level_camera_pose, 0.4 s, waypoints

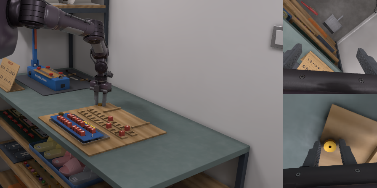R -188 660 1848, 0 100 0, 90 0 -44, 36. L -896 319 1827, 0 100 0, -99 0 13, 110. Base. Camera 683, 2 31 95, 100 -5 0
R453665712500600500590500456036 L276580707500600500401500513110 B500500500

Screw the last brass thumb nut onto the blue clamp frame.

R453665712500600500590500456000
